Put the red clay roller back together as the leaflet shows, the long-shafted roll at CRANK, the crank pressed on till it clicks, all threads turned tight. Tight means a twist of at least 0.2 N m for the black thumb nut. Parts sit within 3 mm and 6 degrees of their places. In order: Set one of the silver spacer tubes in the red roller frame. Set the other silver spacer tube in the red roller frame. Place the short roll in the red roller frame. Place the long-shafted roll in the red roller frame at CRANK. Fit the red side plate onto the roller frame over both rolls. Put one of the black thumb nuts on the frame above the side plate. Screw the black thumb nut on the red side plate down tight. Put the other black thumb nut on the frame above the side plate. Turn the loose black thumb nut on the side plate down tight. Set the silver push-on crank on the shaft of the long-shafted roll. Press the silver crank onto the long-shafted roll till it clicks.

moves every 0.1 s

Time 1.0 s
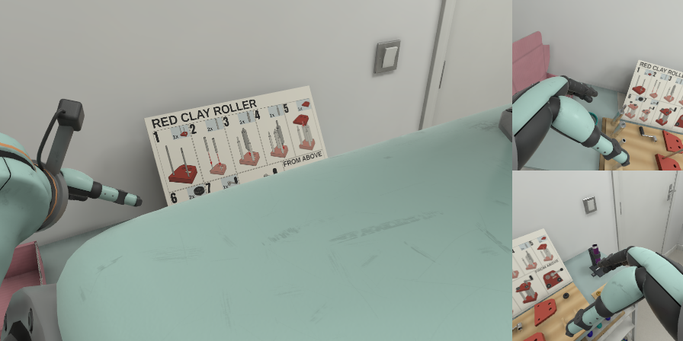C529 R589583413425558531542506590081t513490603i518589604m503590605e640579313 L455574365556556562581482444081t513510603i518411604m503411605e432598274

R499498499 L499499499
R499501499e502499500 L499501499
R499507499e506499499 L499507499e499508500
R499515499e508503500 L499515500e498516501
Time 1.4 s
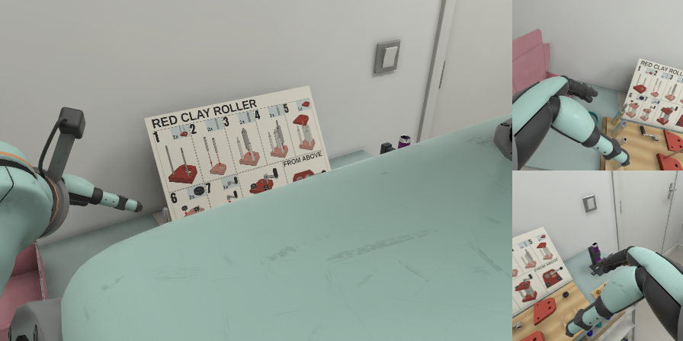C529 R589586413425558531542506590081t513490603i518589604m503590605e641579313 L455577365556556562581482444081t513510603i518411604m503411605e432600274

R500521500e507509500 L499522500e498521500
R499524500e504513499 L499526500e499524498
R499521499e503513499 L499522500e498522500
R499518499e503513500 L499519499e497521502
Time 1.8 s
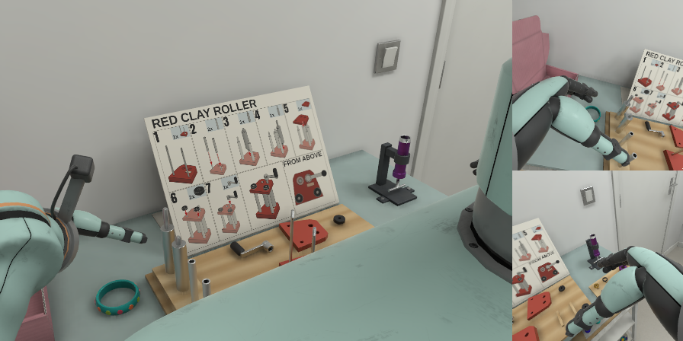C529 R589597413425558531542506590081t513490603i518589604m503590605e643584312 L455588365556556562581482444081t513510603i518411604m503411605e431610273

R499519500e502514500 L499519499e498521502
R499519500e502513500 L499518499e498521502
R500517499e502512500 L500517499e497520503
R500515499e502511500 L500516499e496519504
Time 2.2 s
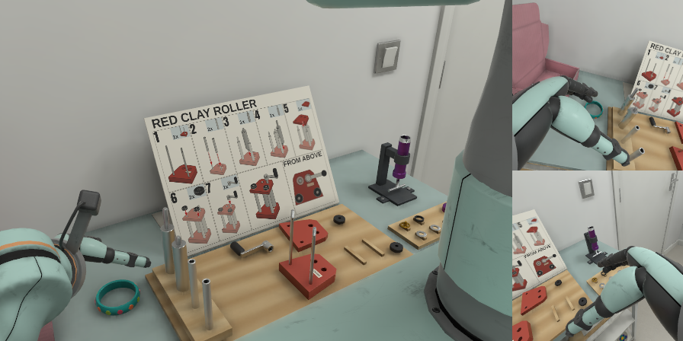C529 R589606413425558531542506590081t513490603i518589604m503590605e644590312 L455597365556556562581482444081t513510603i518411604m503411605e430619274

R499510499e503508500 L499511499e494517508
Re503502500 L499503499e495508506
hold
hold
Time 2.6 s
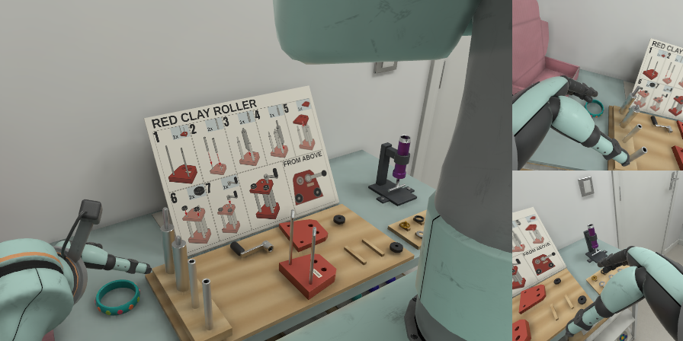C529 R589607413425558531542506590081t513490603i518589604m503590605e645592312 L455599365556556562581482444081t513510603i518411604m503411605e428623276

L500500498
R500499498
B500499500
B504491499
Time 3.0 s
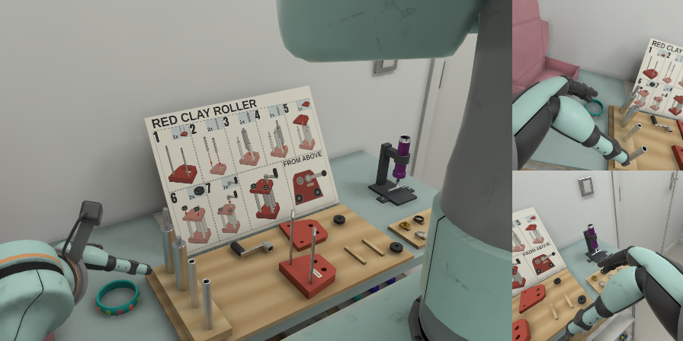C529 R589607413425558531542506590081t513490603i518589604m503590605e645592312 L455599365556556562581482444081t513510603i518411604m503411605e428623276

B509477499
B513466498
B516461498
B515463498
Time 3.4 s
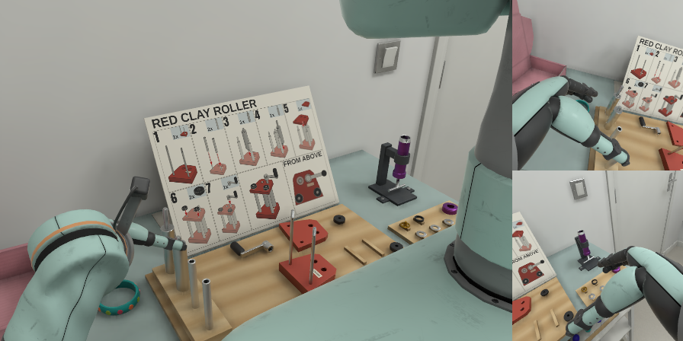C529 R600608426425558531543507590081t513490603i518589604m503590605e654592323 L466599379556556561580482443081t513510603i518411604m503411605e437623289

B510474498
hold
hold
hold
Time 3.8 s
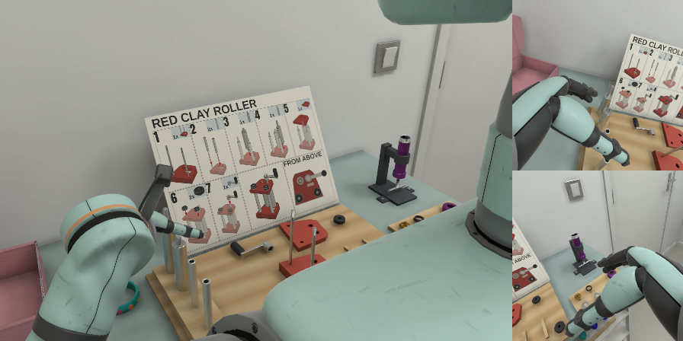C529 R602607429425558532543506590081t513490603i518589604m503590605e658592328 L468599382556555561580482443081t513510603i518411604m503411605e441623293

hold
hold
hold
hold
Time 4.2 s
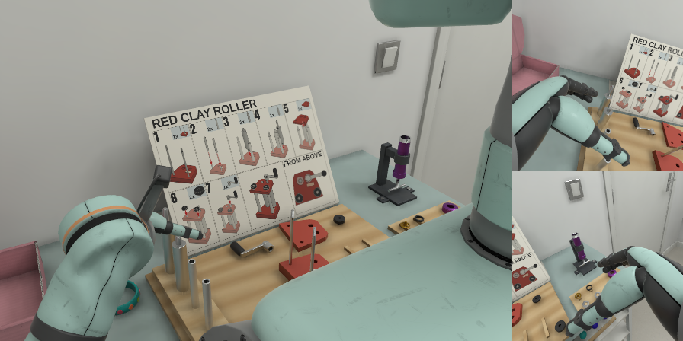C529 R603608430425558531543507590081t513490603i518589604m503590605e658592328 L469599383556556561580482443081t513510603i518411604m503411605e441623294

hold
hold
hold
hold
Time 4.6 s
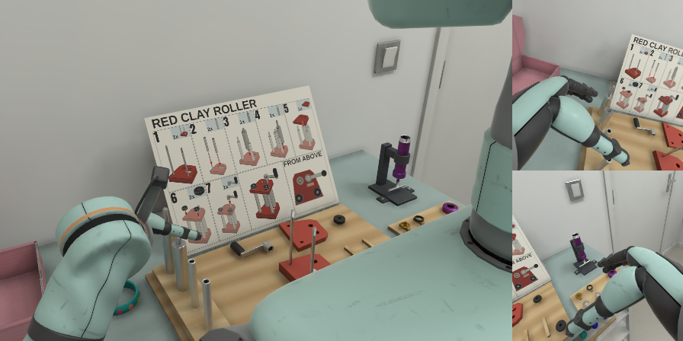C529 R603607429425558532543506590081t513490603i518589604m503590605e658592328 L468599382556556561580482443081t513510603i518411604m503411605e441623294

Ri499500500m500493500
Ri497500500m500474495
Ri496500500m501455478
Ri496500500m502456461
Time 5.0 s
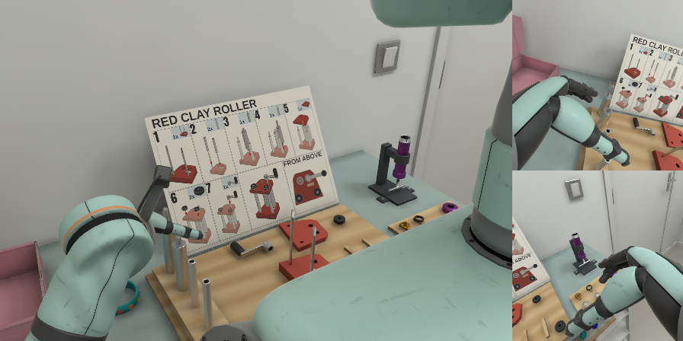C529 R603608429425558531543506590069t513490603i515589604m505553593e658592328 L468599383556556561580482443081t513510603i518411604m503411605e441623294

Rm501474463
Rm500492482
Rm501498493
Rm500499497
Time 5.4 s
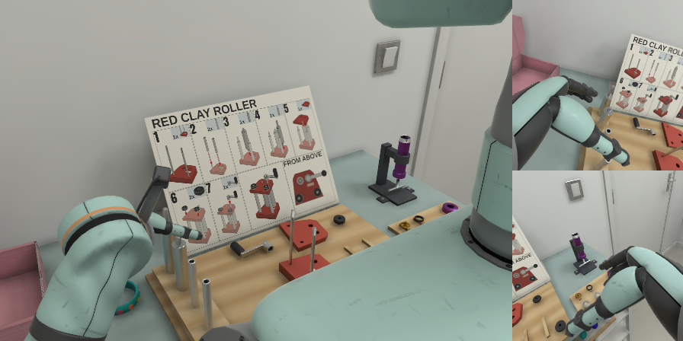C529 R603608429425558532543506590060t513489603i513588604m505537565e658592328 L468599383556556561580482443081t513510603i518411604m503411605e441623294

R497498499500499500500t500503501i500497501
R487497497500496500500t500508501i500491501m500500498
R476496495501492500500t500511501i500488501
R464495493501488501500t500512501i500490500
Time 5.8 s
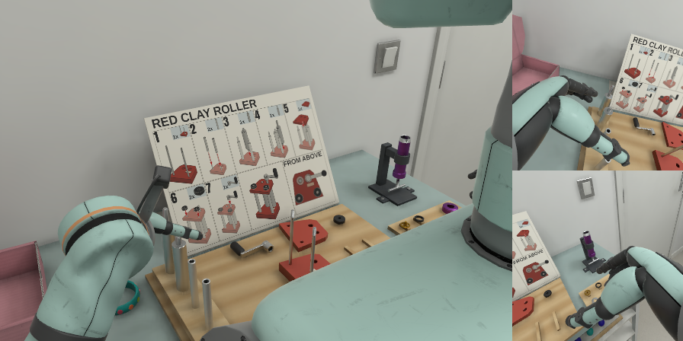C529 R595607427423558525535506594045t513499605i513576607m505536562e658592330 L468599383556556561580482443081t513510603i518411604m503411605e441623294

R456494491501485501500t500511500
R453494491501484501500t500510500i500494499
R452494491501484501500t500505500i500497500
R451494490501484501500t501519498i501481498m500500498
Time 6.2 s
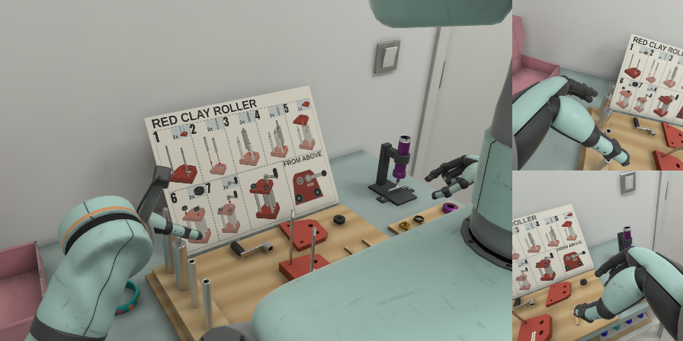C529 R575605422418557507512504599032t513509605i513570606m505536562e658591341 L468599383556556561580482443081t513510603i518411604m503411605e441623294

R451494490500483502500t500502500i500497500m500500501
R451494490500483502500t500511498i500488498m500500499
R451493491501484501500t499494500i499507500m500500501
R451493491501484501500e487502544
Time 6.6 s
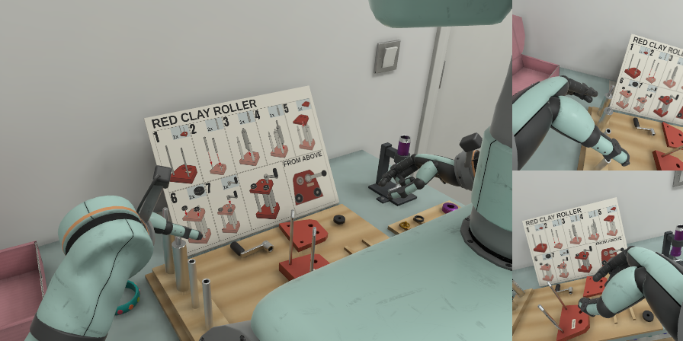C529 R553603417418555487487504599021t513516604i513563605m505536562e655591359 L468599383556556561580482443081t513510603i518411604m503411605e441623294

R451494490501483501500e482503545
R451494490501483501500
R451494489501484501500
R452498488501486501500
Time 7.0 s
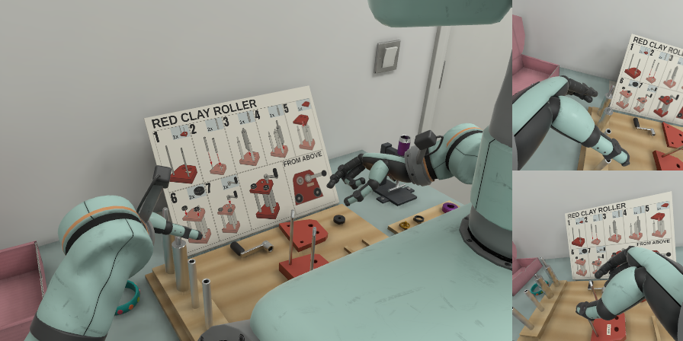C529 R531602412422554468463502593028t512511604i512568605m505536562e645593378 L468599383556556561580482443081t513510603i518411604m503411605e441623294

R452503486501487501500
R454508483500489501500e461527524
R456513481500492501500
R457516480501493501500
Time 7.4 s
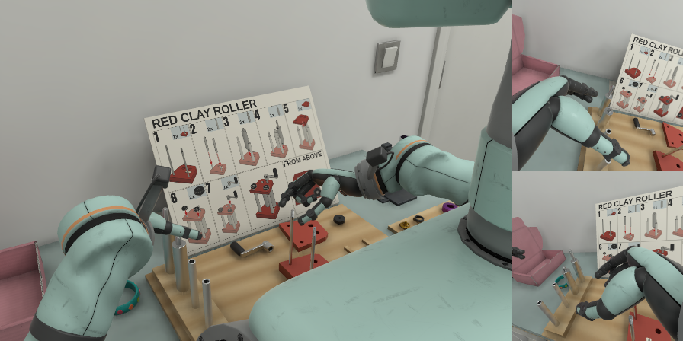C529 R512607403427553457450501586028t512511604i512568605m505536562e627604388 L468599383556556561580482443081t513510603i518411604m503411605e441623294

R459517480501494501500
R460518480500495500500
R463517482500495500500
R472512486501496500500
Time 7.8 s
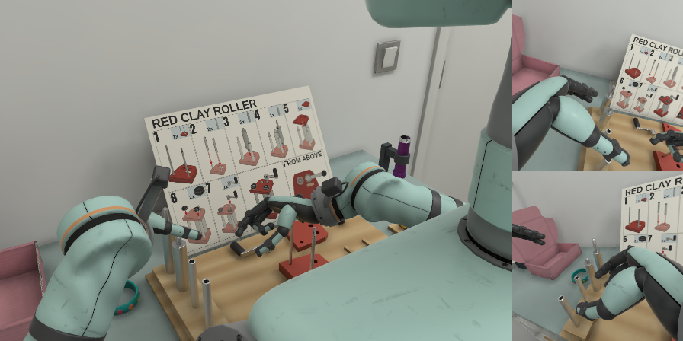C529 R495615395431553451443500582028t512511604i512568605m505536562e611615389 L468599383556556561580482443081t513510603i518411604m503411605e441623294

R482507490501498500500
R491503494500499500500 L501498499
hold
hold
hold
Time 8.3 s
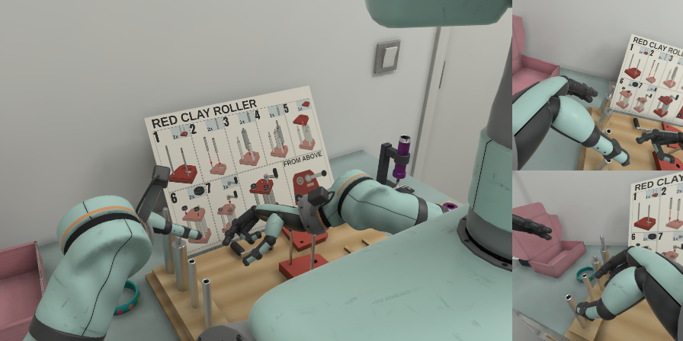C529 R492616393432553450441500581028t512511604i512568605m505536562e606617389 L468599383556556561580482443081t513510603i518411604m503411605e441623294

hold
hold
R501497499
hold
hold
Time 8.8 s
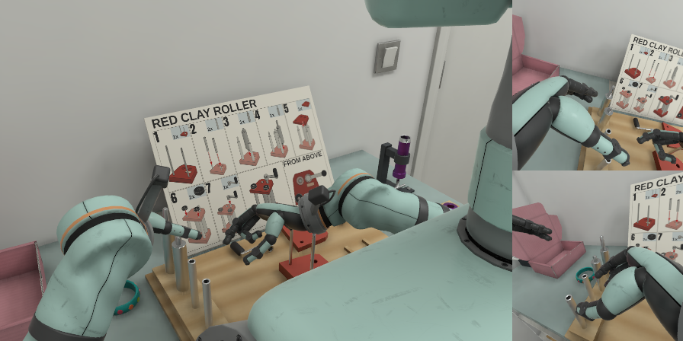C529 R492616393432553450441500581028t512511604i512568605m505536562e606617389 L468599383556556561580482443081t513510603i518411604m503411605e441623294

R499500499t500501500i500499500
R494505496t500506500i500495500
R489511492500500501500
R485516490i500495500
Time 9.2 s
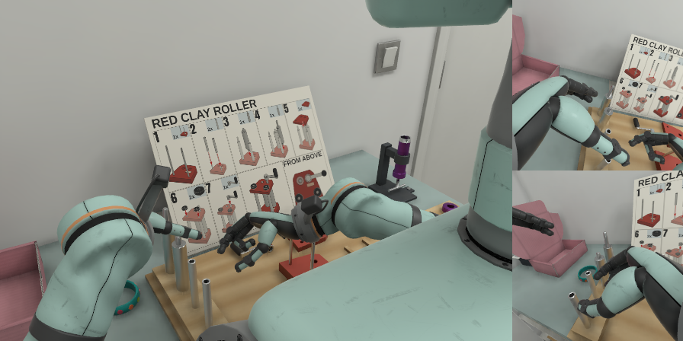C529 R489620391431553450441500581022t512516604i512564605m505536562e604619387 L468599383556556561580482443081t513510603i518411604m503411605e441623294

R484517490t500501500i500498500
R486514490t501505499i501494499m500500499
R488511491t500504500i500496500m500501500
R490508493i500496500m500500501
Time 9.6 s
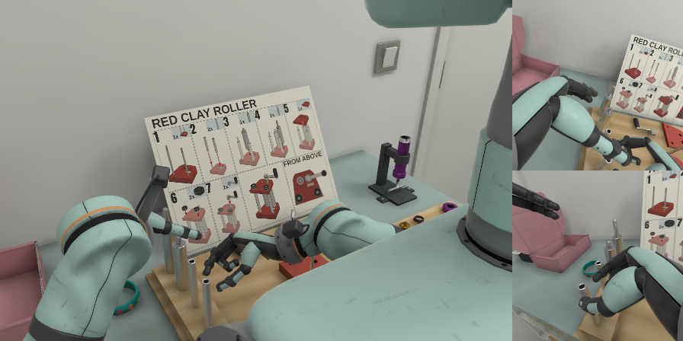C529 R482626387431553450441500581016t513520604i513559605m505537562e598624383 L468599383556556561580482443081t513510603i518411604m503411605e441623294

R491505493t500503501i500497501m500500501
R495503495t500503500i500496500
Rt500504500i500496500
Rt500505500i500495500
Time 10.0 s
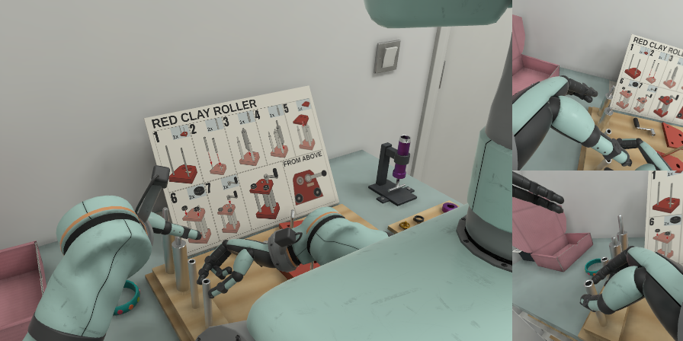C529 R480628385431553450441500581010t513523604i513555605m505536563e595626381 L468599383556556561580482443081t513510603i518411604m503411605e441623294

Ri500496500
Rt500504500i500495500
Rt500505500i500495500
Rt500505500i501495500
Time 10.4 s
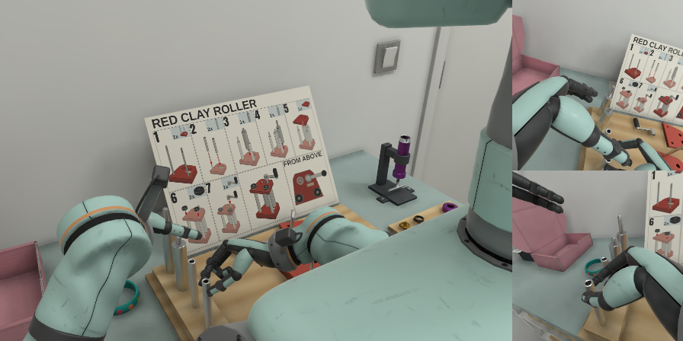C529 R480628385431553450441500581003t513527605i513551606m505536563e595626381 L468599383556556561580482443081t513510603i518411604m503411605e441623294

Rt500501500i500499500
Rt500504498i501495498m500500499
Rt500508497i501491497m500500497
R501496500t501511496i502489496
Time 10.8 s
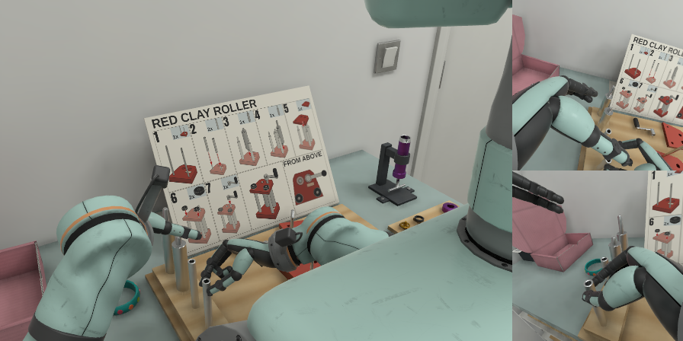C529 R480628386431553450441500581002t513528604i513549605m505537561e595626381 L468599383556556561580482443081t513510603i518411604m503411605e441623294

R501487500i502491497m500500497
R501477500t501511497i502490497m500500497
R502470502
R505467505500501500500i501490496m500500497
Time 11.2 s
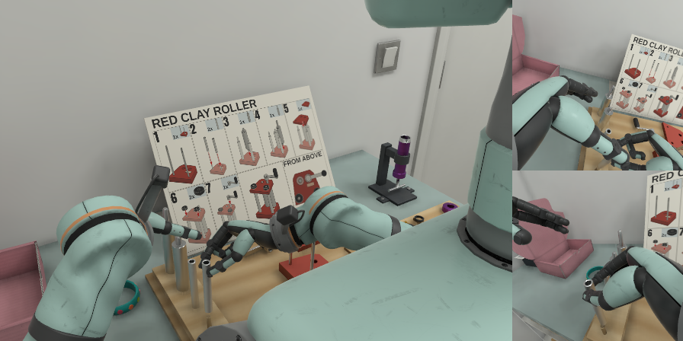C529 R481618387431553451442500581001t513529604i514549606m505537558e594624384 L468599383556556561580482443081t513510603i518411604m503411605e441623294

R513467515500502500500
R520468525500503500500
R524468530500504501500m500500498
R525469532500504501500
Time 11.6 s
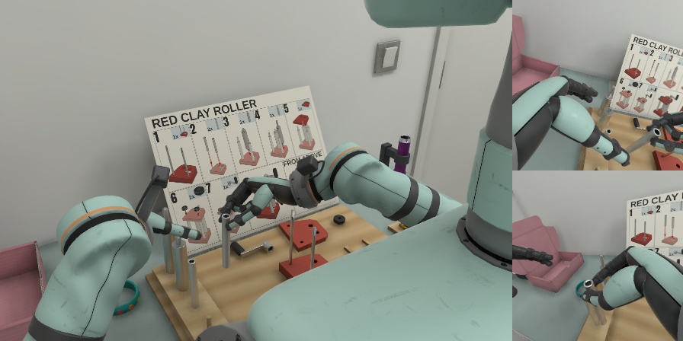C529 R489604399428552454446500584001t513529604i514548605m505537555e599616393 L468599383556556561580482443081t513510603i518411604m503411605e441623294

R528472533500504500500
R532475532500504500500t502511496m500501498
R535480530500503500500e531479504
R538484529500502500500e532481499
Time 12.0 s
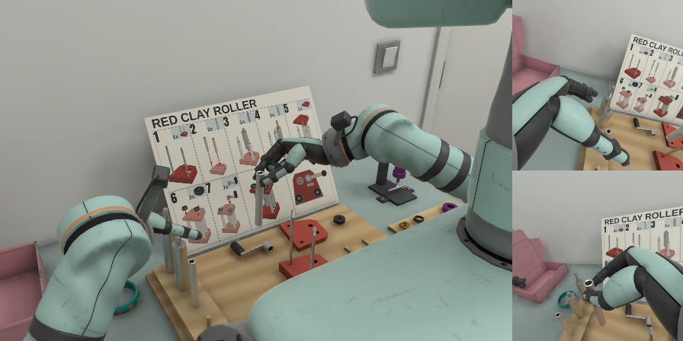C529 R503594414426553458450500587002t513529604i514549605m505538553e611605398 L468599383556556561580482443081t513510603i518411604m503411605e441623294

R538487528500502500500e531481496
R535491525e527484494
R523501516500501500500
R512509508
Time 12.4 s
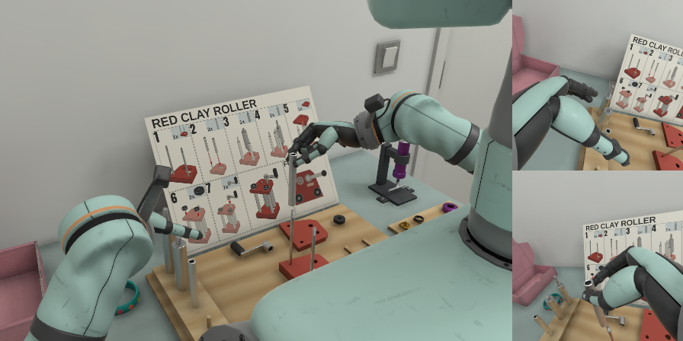C529 R516593424425552459452500588002t514529604i514549605m505538553e623599396 L468599383556556561580482443081t513510603i518411604m503411605e441623294

R504507503
hold
hold
hold
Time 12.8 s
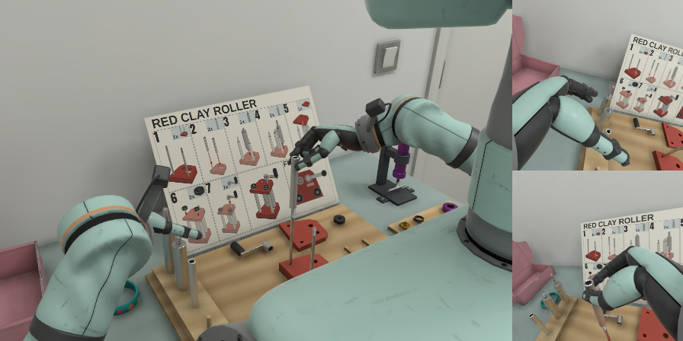C529 R516595425425552459452500588002t514529604i514549605m505538553e624600395 L468599383556556561580482443081t513510603i518411604m503411605e441623294

hold
hold
R500498498
hold
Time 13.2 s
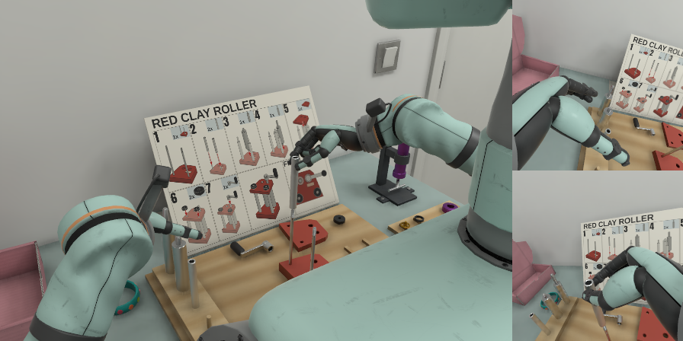C529 R517594425425552459452500588002t514529604i514549605m505538553e624600395 L468599383556556561580482443081t513510603i518411604m503411605e441623294

hold
R499499498501500500500
R499500497502500499500
R499502497
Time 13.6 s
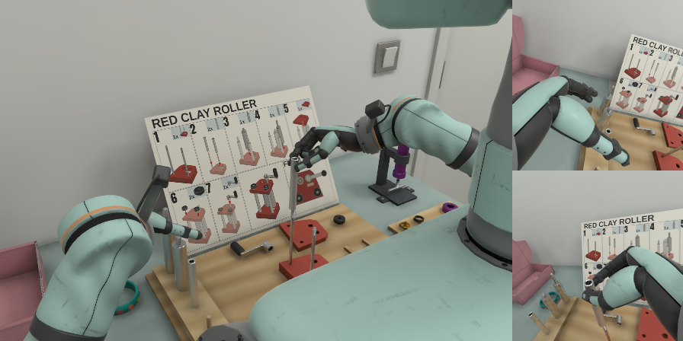C529 R516595424426554460452499588002t514529604i514549605m505538553e624600395 L468599383556556561580482443081t513510603i518411604m503411605e441623294

R500504498501500500500
R500507498501500500500
R500508498
R500505499
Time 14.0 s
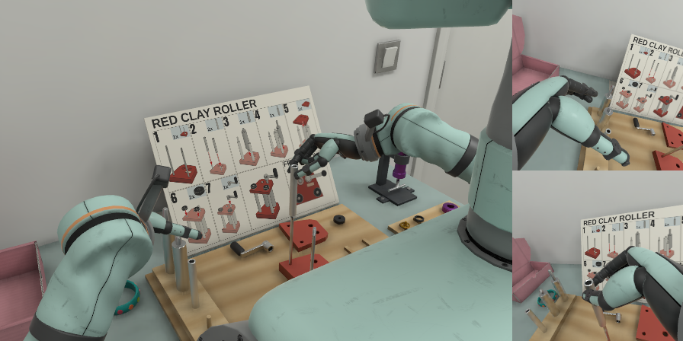C529 R516599424426554461452498588002t514529604i514549605m505538553e624602393 L468599383556556561580482443081t513510603i518411604m503411605e441623294

hold
hold
hold
R500507499
R500517499
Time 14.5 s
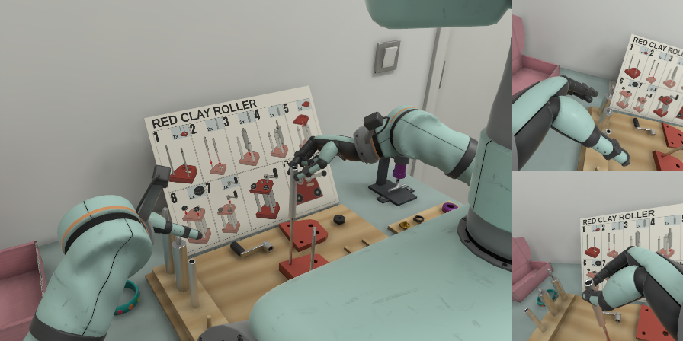C529 R516600424426554461452498588002t514529604i514549605m505538553e624603392 L468599383556556561580482443081t513510603i518411604m503411605e441623294

R500523499
R500526499
R500528499
R500528499
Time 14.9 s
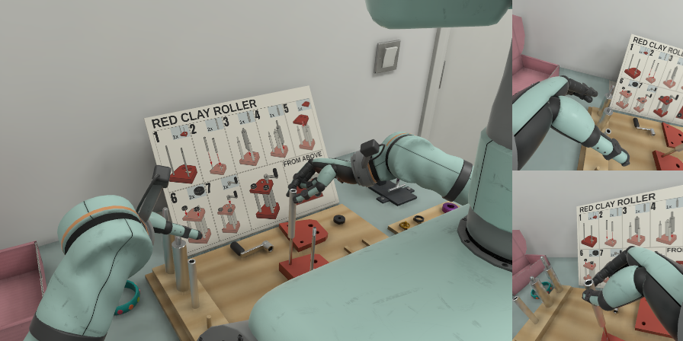C529 R516612424426554460452498588002t514529604i514549605m505538553e623609388 L468599383556556561580482443081t513510603i518411604m503411605e441623294

R500528499e495515487
R500528498
R500523498
R500516499t500508498i501493498
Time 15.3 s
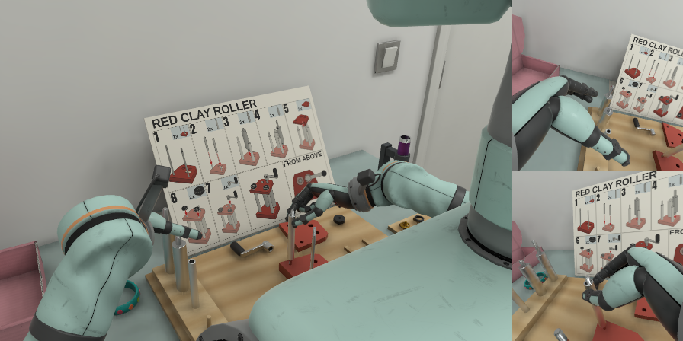C529 R516625424426554460452498588002t514529604i514549605m505538553e622614383 L468599383556556561580482443081t513510603i518411604m503411605e441623294

R500509499t500503499i500498499
Rt500499500i500501500
R500499499t500499500i500501500
Rt500498500i500501500
Rt500498500i500502500
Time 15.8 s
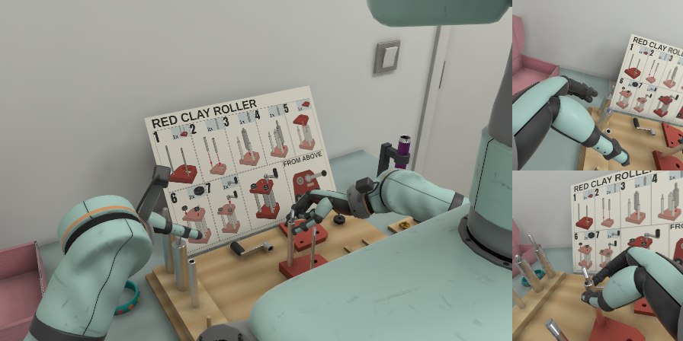C529 R516628424426554461452498588005t513527604i513551605m505538553e622615382 L468599383556556561580482443081t513510603i518411604m503411605e441623294

Rt500494500i500506500m500500501
Rt500492500i500509500m500501503
Rm500499505
Ri499505500m500500505
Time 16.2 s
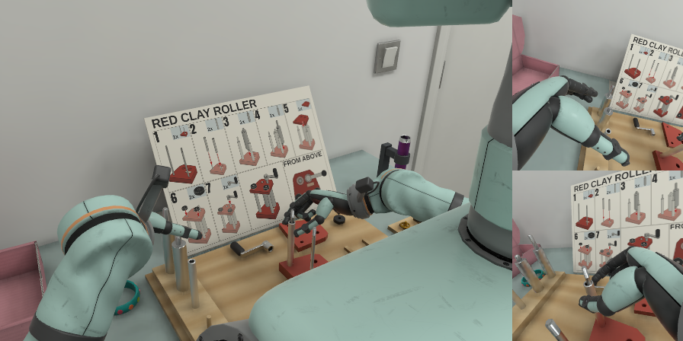C529 R516628424426554461452498588016t513519604i513559605m505538557e622615382 L468599383556556561580482443081t513510603i518411604m503411605e441623294

Rm500500505
R501497499m500499504
R506490502t499499500m500499503
R511482504m500499502
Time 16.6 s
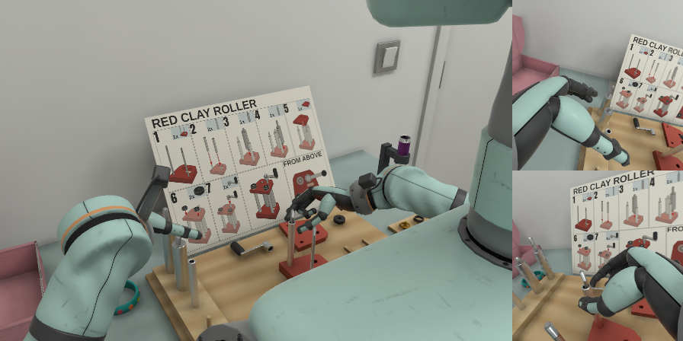C529 R518625425426554461452498588018t513518604i513561605m505537561e623614382 L468599383556556561580482443081t513510603i518411604m503411605e441623294

R507476501500501500500
R498473496
R482476487500502500500e489503507
R467482479499504500500e474515505
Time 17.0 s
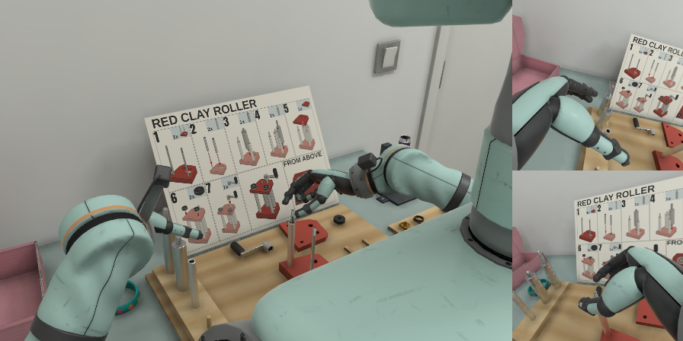C529 R514615422425554463455499589018t512518604i512561605m505536562e623611385 L468599383556556561580482443081t513510603i518411604m503411605e441623294

R460491474499506501500
R458498472500507501500
R460506471500508501500
R462512471499508501500
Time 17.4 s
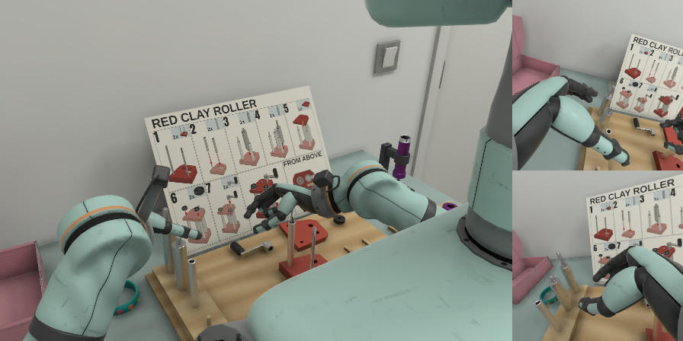C529 R496616410420553471465499594018t512518604i512561605m505536562e606623381 L468599383556556561580482443081t513510603i518411604m503411605e441623294

R464514472499508501500
R467513475500508501500
R475510480500507501500
R484507486500505501500
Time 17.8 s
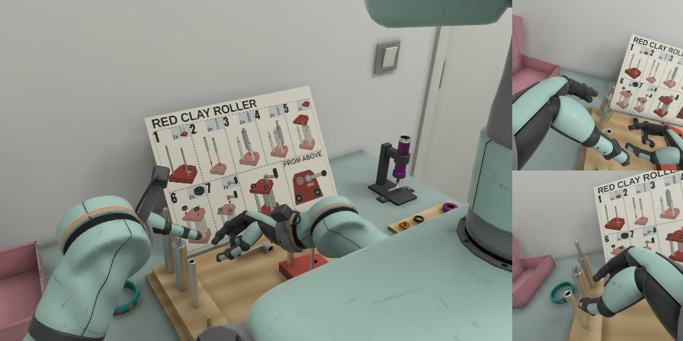C529 R483622400417551479475500597018t512518604i512561605m505536562e590633367 L468599382556556561580482443081t513510603i518411604m503411605e441623294

R492503493
hold
hold
hold
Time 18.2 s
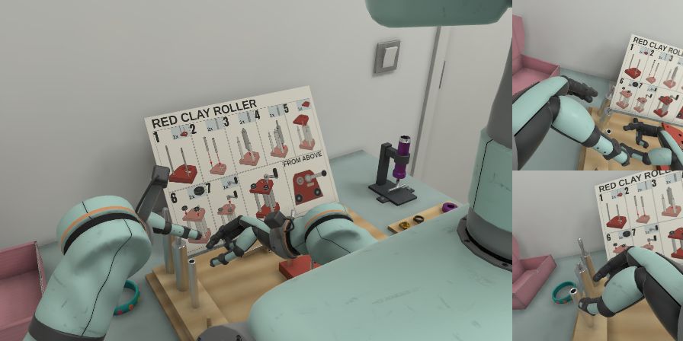C529 R482623399416551480476500597018t512518604i512561605m505536562e587634364 L468599383556556561580482443081t513510603i518411604m503411605e441623294

hold
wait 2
R502499500
hold
hold
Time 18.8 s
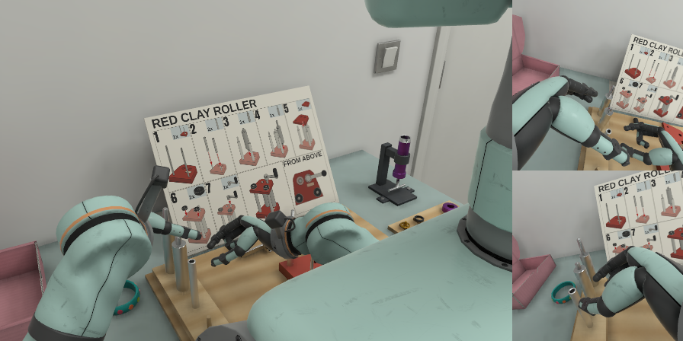C529 R482623399416551480476500597018t512518604i512561605m505536562e588634364 L468599383556556561580482443081t513510603i518411604m503411605e441623294

hold
R494503498
R487507497
R486507497e492499504
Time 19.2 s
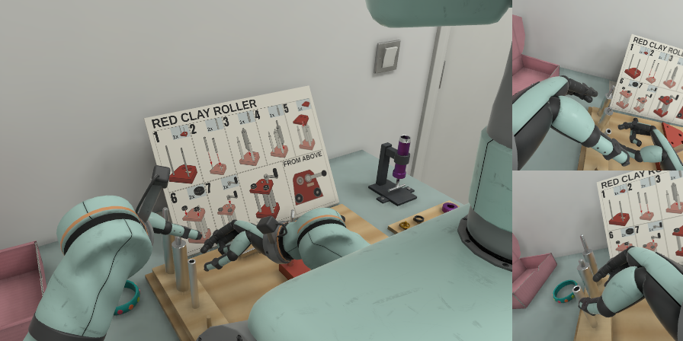C529 R478625398416551480476500597018t512518604i512561605m505536562e585635364 L468599383556556561580482443081t513510603i518411604m503411605e441623294

R488506496t500503500i500498500e496497510
R490505497t500505500i500495500e495498507
R492504497e494499501
R495502498t500504500i500495500
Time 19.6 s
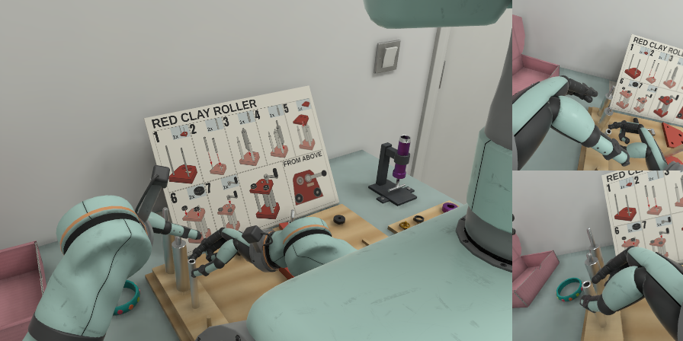C529 R474628397416551480476500597012t513522604i513557605m505536562e583634366 L468599383556556561580482443081t513510603i518411604m503411605e441623294

Rt500504500i500495500
Rt500504500i500495500
Rt500504500i500495500
Rt500504500i501495500
